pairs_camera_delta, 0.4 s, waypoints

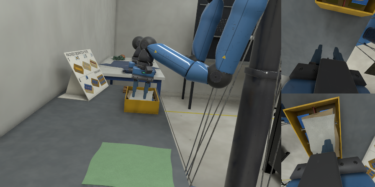R -24 -51 1277, -7 97 25, -100 -7 -3, 0. L -6 7 1041, -17 95 24, 98 17 5, 40. Base. Camera 1193, 7 -97 -25

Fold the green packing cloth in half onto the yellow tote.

R: position x=+0 y=+0 z=+1 | L: position x=+0 y=+0 z=+1 | base forward=+4 left=+99 turn_left=+0.0
